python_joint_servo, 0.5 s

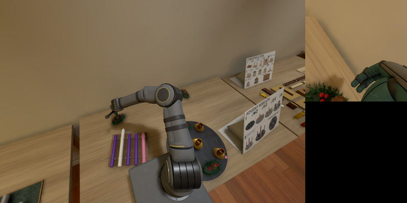R joints 19 57 52 96 83 -34 -107, 567 188 95, 0 0 -100, 97 23 0, 40, tips 13 13 104, 18 65 106, 3 66 105. Torso joints 596. Base. Head -22 48. Camera 13 129 767, 62 -25 -74, -37 -93 0
arm.servo_j([0.331, 0.993, 0.910, 1.672, 1.446, -0.586, -1.875])
arm.gripper.move(0.040)
arm.move_thumb(0.013, 0.013, 0.104)
arm.move_index(0.018, 0.065, 0.106)
arm.move_middle(0.003, 0.066, 0.105)
torso.move(0.596)
base.move(0.000, 0.000, 0.000)
head.move(-0.383, 0.837)

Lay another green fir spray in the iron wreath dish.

arm.servo_j([0.311, 1.033, 0.874, 1.657, 1.379, -0.565, -1.823])
arm.move_index(0.018, 0.066, 0.106)
